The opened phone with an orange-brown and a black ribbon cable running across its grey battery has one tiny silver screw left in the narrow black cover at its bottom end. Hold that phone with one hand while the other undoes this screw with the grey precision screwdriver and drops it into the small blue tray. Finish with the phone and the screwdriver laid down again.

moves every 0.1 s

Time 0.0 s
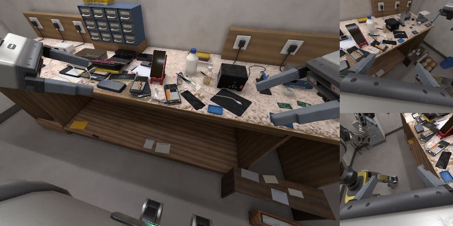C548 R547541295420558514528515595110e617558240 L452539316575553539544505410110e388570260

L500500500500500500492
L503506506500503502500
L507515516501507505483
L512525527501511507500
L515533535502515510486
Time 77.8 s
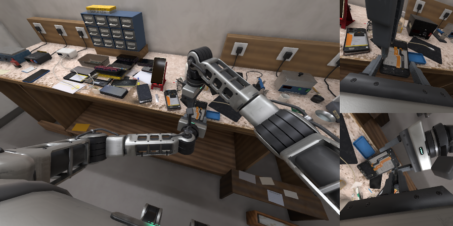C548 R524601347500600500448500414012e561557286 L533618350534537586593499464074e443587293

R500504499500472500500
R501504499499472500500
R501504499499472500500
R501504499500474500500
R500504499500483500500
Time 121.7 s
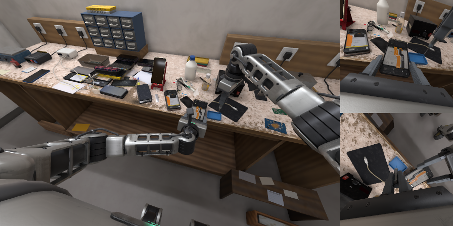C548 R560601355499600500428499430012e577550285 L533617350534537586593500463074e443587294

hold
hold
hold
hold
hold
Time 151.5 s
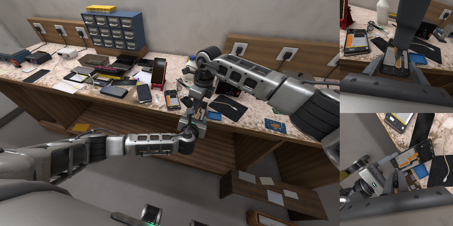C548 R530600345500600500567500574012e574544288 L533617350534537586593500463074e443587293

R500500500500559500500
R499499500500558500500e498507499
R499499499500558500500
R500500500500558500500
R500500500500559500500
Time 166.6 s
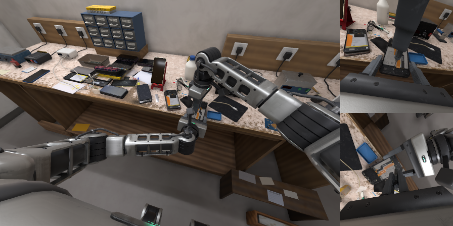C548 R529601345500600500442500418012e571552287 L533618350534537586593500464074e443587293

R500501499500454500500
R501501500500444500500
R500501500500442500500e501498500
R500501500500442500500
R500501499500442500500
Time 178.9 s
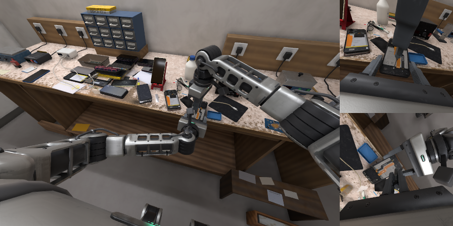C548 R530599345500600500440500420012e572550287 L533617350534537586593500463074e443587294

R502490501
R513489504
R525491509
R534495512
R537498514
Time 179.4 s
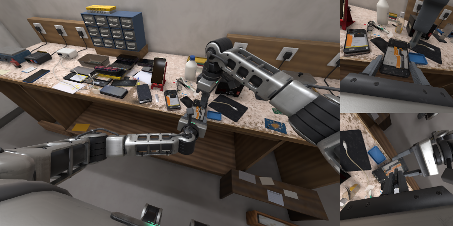C548 R539595349500600500440500420012e575547287 L533617350534537586593500463074e443587294

R538500514
R536501513
R532506512
R525512509
R514517505
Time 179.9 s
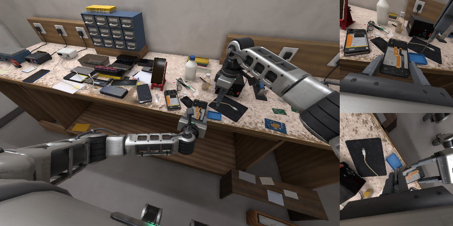C548 R557597355500600500440500420012e578545286 L533617350534537586593500463074e443587294

R505519502
R500517500
R500513500
R500510500
R500508500
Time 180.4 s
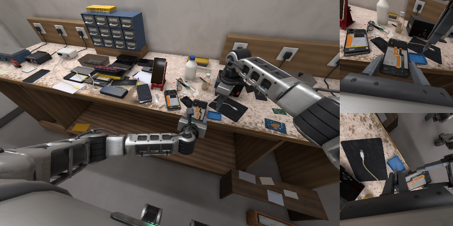C548 R558605356500600500440500420012e577548286 L533617350534537586593500463074e443587294

R500505500
R501503500
R502503499
R504504499
R505504499
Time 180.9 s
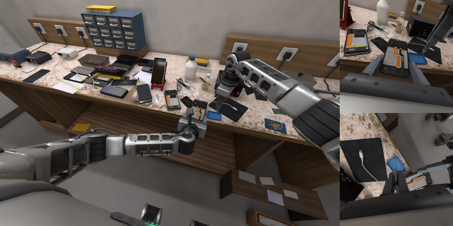C548 R559607356500600500440500420012e577549286 L533617350534537586593500463074e443587294

R505504498
R505501499
R505500499
R504499499
R502497499
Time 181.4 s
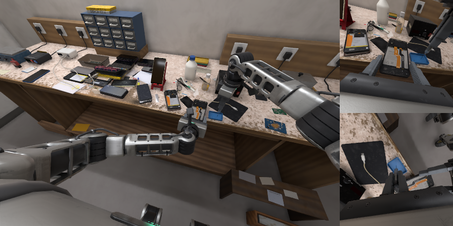C548 R561607355500600500440500420012e579549285 L533617350534537586593500463074e443587294

R501492499
R501488500
R501486500
R500487500
R500492500
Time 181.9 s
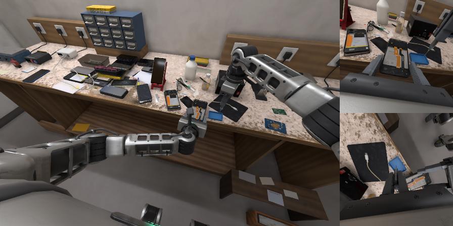C548 R562602355500600500440500420012e581547285 L533617350534537586593500463074e443587294

hold
hold
hold
hold
R496492501
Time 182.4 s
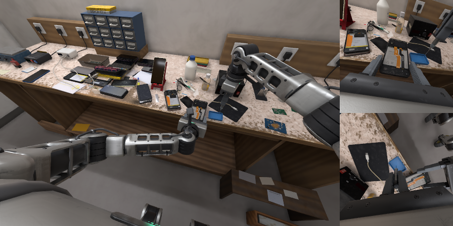C548 R562601355500600500440500420012e581546285 L533617350534537586593500463074e443587294

R491485501
R479485500500499500500
R468490497500498500500
R461495495500497500500
R461498492500497500500
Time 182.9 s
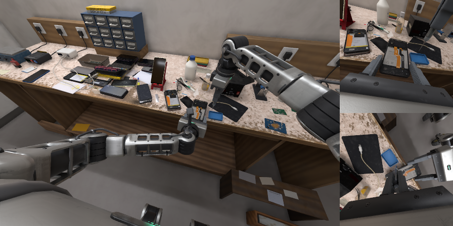C548 R549595354500600500443500418012e576544287 L533617350534537586593500464074e443587293

R466501485e493512499
R474504479500499501500e503514496
R481506477e508514494
R486507480
R492508488499500500500
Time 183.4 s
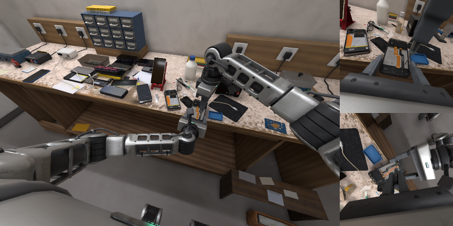C548 R535597344499600501444500417012e577551285 L533617350534537586593500463074e443587294

R497507496
R500505499
R500502500
hold
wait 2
R500501500
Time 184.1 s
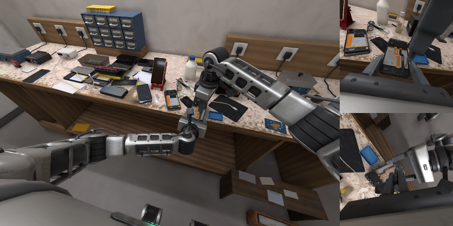C548 R535599343499600500444499417012e577552285 L533617350534537586593500463074e443587294

R500503500
R500504500
R500503500
hold
R500501500
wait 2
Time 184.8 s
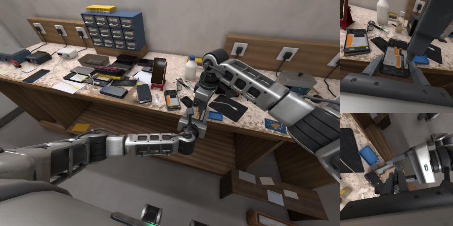C548 R535601343499600500444499417012e576553285 L533618350534537586593500464074e443587293

R500502500
R500503500500499500500
R500504499500495500500
R500504499500490500500
R500504499500484500500
R500504499500478500500
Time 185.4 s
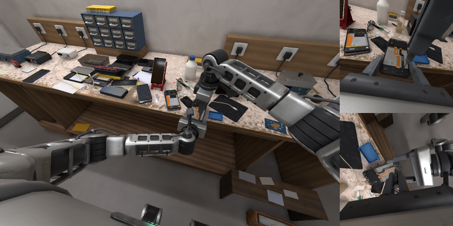C548 R534601343499600500456499410012e577552285 L533618350533538586593501464074e443587293

R500504499500474500500
R500504499500471500500
R501504499500469500500
R501504499500467500500
R501504499500465500500
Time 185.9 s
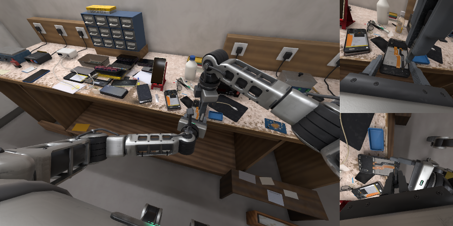C548 R535601343499600500509500400012e578550285 L533618350533537586593501464074e444587293

R500504499500464500500
R500504499500466500500
R500504499500471500500
R500504499500483500500
hold
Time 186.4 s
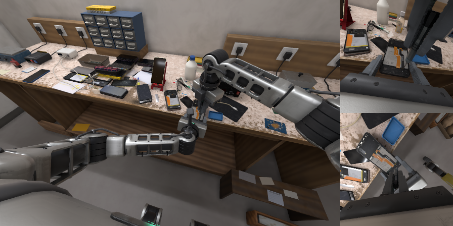C548 R535601343500600500558500418012e578549285 L533618350533537587593501464074e444587293

hold
R500504499500477500500
R500504499500454500500
R500504499500446500500
R500504499500445500500
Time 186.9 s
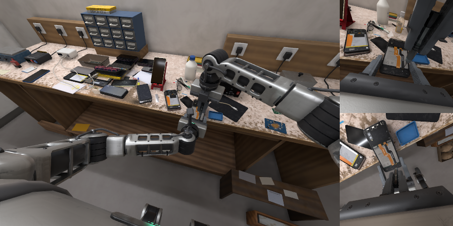C548 R535601343500600500591500460012e579547286 L533618350534537587593501464074e444587294

R500504500500445500500
R501504500500445500500
R500504499500445500500
R500503499500445500500
R500503499500445500500
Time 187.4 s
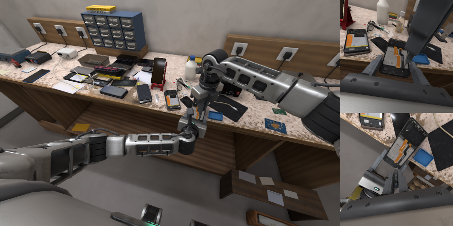C548 R535601343500600500582500557012e579544286 L533618350534537587593501464074e444587293

R500503500500445501500
R500503500500445501500
R500502500500445500500
R501502500500445500500
R500502500500445500500
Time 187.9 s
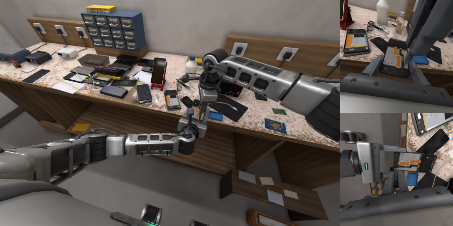C548 R535601343500600500495500600012e580542287 L533617350534537587593500463074e444587294

R500502499500445500500
R500502499500445500500
R500501500500445500500
R501501500500445500500
R500501500500445500500
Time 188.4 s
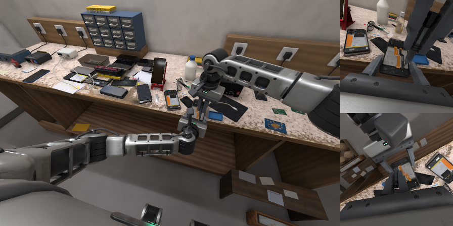C548 R535601343499600500412499547012e580540287 L533617350534537586593500463074e443587294

R500502499500445500500
R500502499500445500500
R500501499500449500500
R500498500500468500500
R500496500500492500500
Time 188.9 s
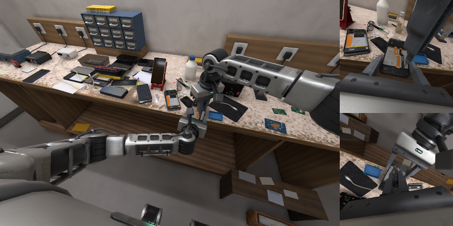C548 R535600343499600500407499462012e580539287 L533617350534537586593500463074e443587294

R500496500500522500500
R501497501500546500500
R501499501500556500500e500506499
R500500500500558500500
R500500499500558500500
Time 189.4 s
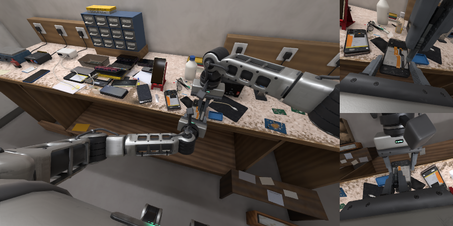C548 R535600343499600500407499538012e580541287 L533617350534537586593500464074e443587293

R500499500500558500500
R500500500499559500500
R500500500499559500500
R500500500500558500500
R500500499500558500500
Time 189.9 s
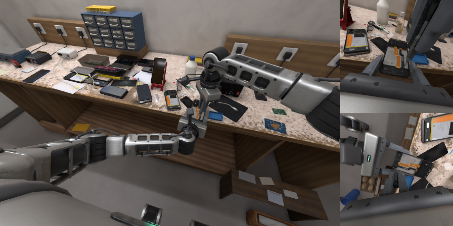C548 R535600343499600500491500600012e580542287 L533618350534537586593500463074e443587293

R500500499500558500500
R500500500500558500500
R500500500500559500500
R500500500499559500500
R500500499499558500500
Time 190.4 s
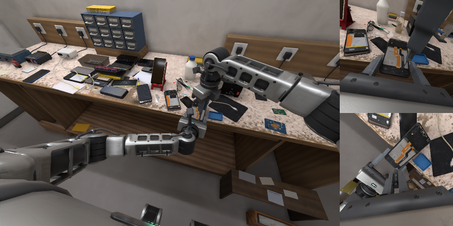C548 R535600343499600500585501553012e580544286 L533618350534537586593500463074e443587293

R499500500500558499500
R500500500500558499500
R500500500500558500500
R500500500500559500500
R500499500500559500500
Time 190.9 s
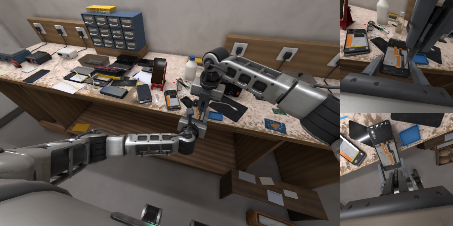C548 R535600343500600500586500449012e579546286 L533618350534537586593500463074e443587293

R499500500500558500500
R499500500500558500500e497509499
R500500500499558500500
R500500500499559500500
R500499500500559500500
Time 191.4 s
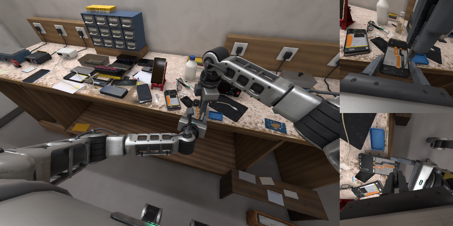C548 R535599343499600500494499400012e578549285 L533617350534537586593500463074e443587294

R500500500500554500500
R500500500500534500500
hold
R500500500500502500500
hold
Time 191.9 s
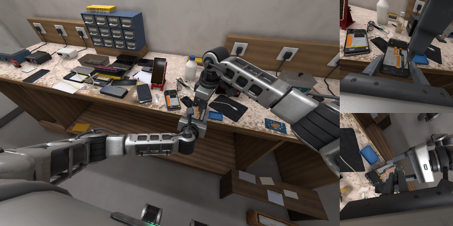C548 R535599343500600500444500417012e577551285 L533617350534537586593500463074e443587294

hold
hold
R500501500
R500503500
R500504499
R500504499
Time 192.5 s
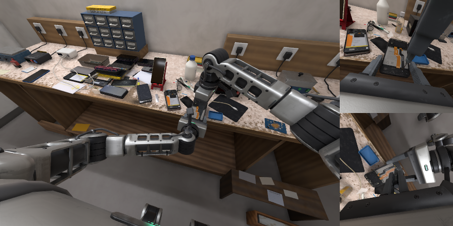C548 R535600343499600500445500417012e577551285 L533617350534537586593500464074e443587294

R500504499
R500504500500498500500
R501503500500490500500
R501503499500480500500
R500503499500474500500
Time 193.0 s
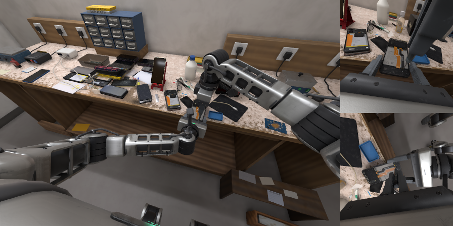C548 R535601343499600500462500407012e578551285 L533618350533538586593501464074e443587293

R500503499500472499500
R500503499500472499500
R500503499500472500500
R500503499500471500500
R500503499500470500500
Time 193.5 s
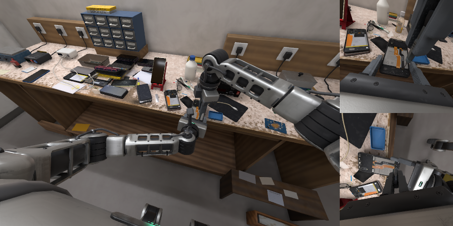C548 R534601343500600500514500401012e578549285 L533618350534537586593501464074e443587293

R500503499500461500500
R500503499500451500500
R500503499500447500500
R500504499500446500500
R500504500500446500500
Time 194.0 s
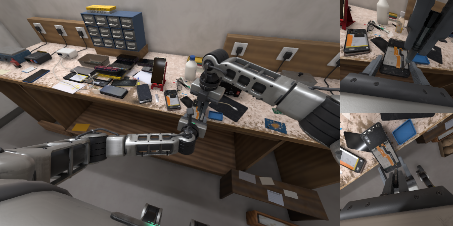C548 R535601343500600500587501450012e579547286 L533618350533537587593501464074e443587294

R501503500500445500500
R500503499500444500500
R500503499500442500500
R500502499500441500500
R500502500500441500500
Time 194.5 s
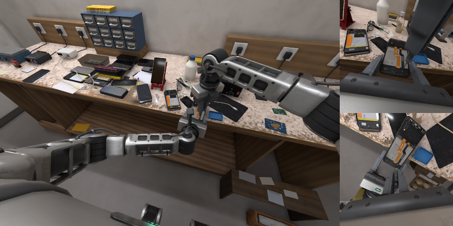C548 R535601343500600500586500551012e579544286 L533617350534537587593501464074e444587294

R500502500500441500500
R500502500500441501500
R500502500500441501500
R500502500500442500500
R500502499500442500500
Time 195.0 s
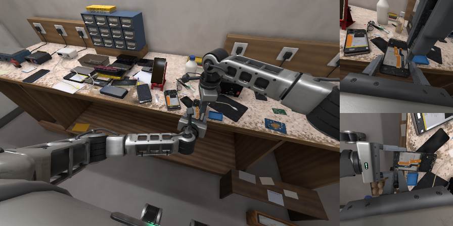C548 R535600343500600500495500600012e580541287 L533617350534537587593500464074e443587294

R500502499500441500500
R500501500500441501500
R499501500500441501500
R499502500500441500500
R500502499500442500500
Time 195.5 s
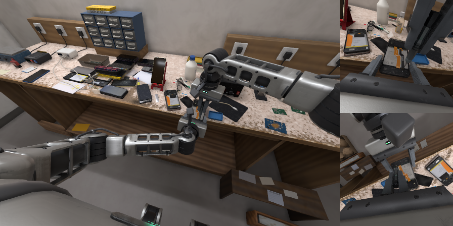C548 R535600343500600500409500541012e580540287 L533617350534537586593500464074e443587294

R500502499500445500500
R500501499500449500500
R499501500500456500500
R499501500500464500500
R500499500500478500500
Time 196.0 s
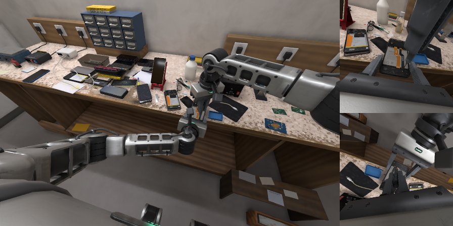C548 R535600343500600500407500464012e580539287 L533617350534537586593500464074e443587294

R500496500500496500500
R500496500500523500500
R500497500500546500500
R500499500500556500500
R500500500500558500500
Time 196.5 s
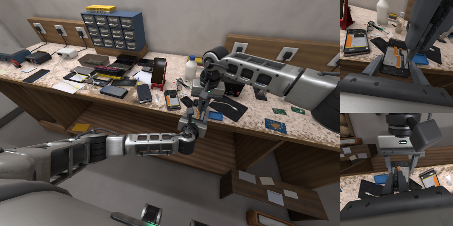C548 R535599343500600500404500527012e580538287 L533617350534537586593500463074e443587294

R500500500500558500500e500506499
R501500500500558500500
R500500500500558500500
R500500500500558500500
R500500499500558500500
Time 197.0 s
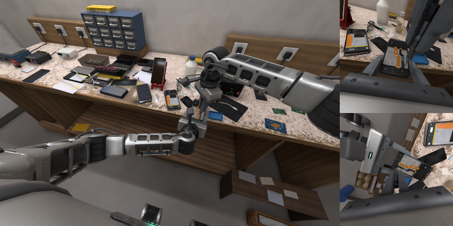C548 R535599343500600500480500598012e580540287 L533617350534537586593500463074e443587294

R500500499500559500500
R500500500500559500500
R500500500500558500500
R500500500500558500500
R500500500500558500500
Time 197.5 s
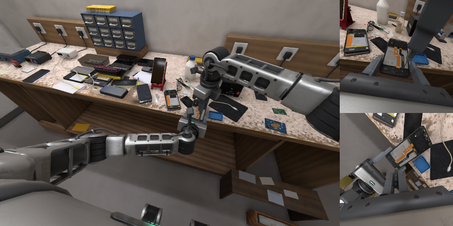C548 R535599343500600500578500562012e580542287 L533617350534537586593500463074e443587294

R500500500500559500500
R499500500500559500500
R500499499500558500500
R500500499499558500500
R500500500499558500500e497508499
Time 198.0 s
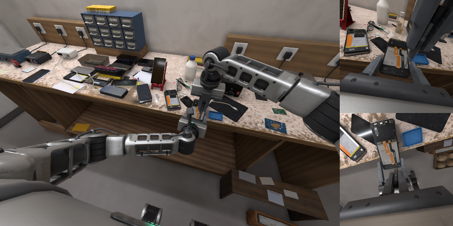C548 R535599343499600500591500459012e580544286 L533617350534537586593500463074e443587294

R499500500500558500500
R500500500500559499500
R500500500500559500500
R500500500500558500500
R500500500499558500500
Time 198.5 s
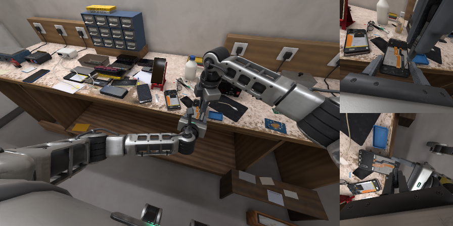C548 R535599343500600500505500400012e579548286 L533617350534537586593500463074e443587294

R499500500499558500500
R499500500500554500500
R500499500500534500500
R501500500500513500500
R500500500
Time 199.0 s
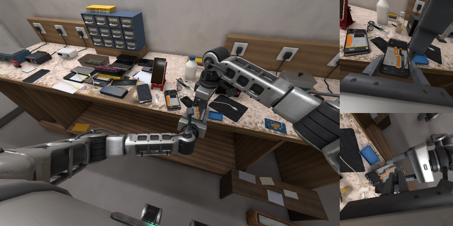C548 R535599343499600500444500417012e578550285 L533617350534537586593500463074e443587294

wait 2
R500501500
R500503500
R500504500
R500504499500496500500
R500503499500476500500
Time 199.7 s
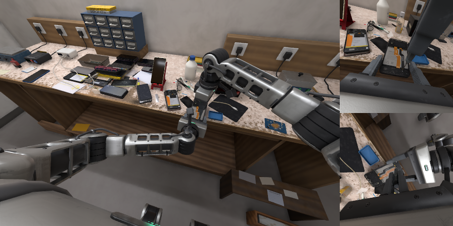C548 R535600343499600500446500416012e578550285 L533617350534537586593500464074e443587294

R500501499500454500500
R500501500500444500500
R500501500500442500500
R500501500500441500500
R500501500501441500500
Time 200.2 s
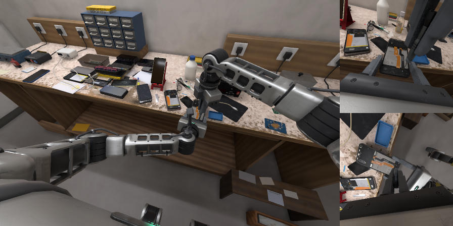C548 R535601343500600499541500409012e578547286 L533618350534537586593500464074e443587293

R500501500501442500500
R501501500500442500500
R501501500500442500500
R500501500500442500500
R500501500500441500500
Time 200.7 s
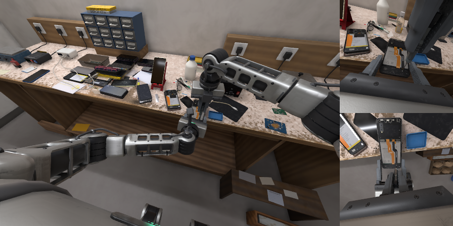C548 R535601343500600500600500495012e579544286 L533617350534537586593500464074e443587294

R500501500500441501500
R500501500500442501500
R500501500501442501500
R500501500501442500500
R500501500500442500500
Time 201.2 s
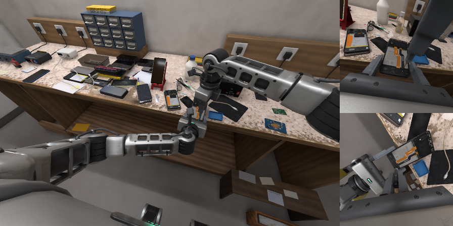C548 R535600343500600500550500586012e580542287 L533617350534537586593500463074e443587294

R500501500500441500500
R500501500500441500500
R500501500500442500500
R500501500500442500500
R500501500500441500500
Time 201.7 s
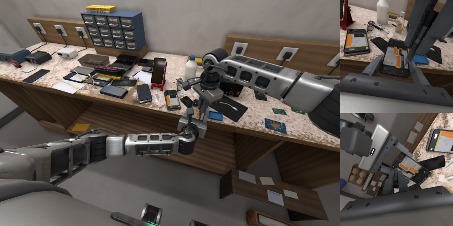C548 R535600343500600500446500584012e580540287 L533617350534537586593500464074e443587294

R500501500500441500500
R500501500500442500500
R500501499500442500500
R500501499500442500500
R500501500500445500500
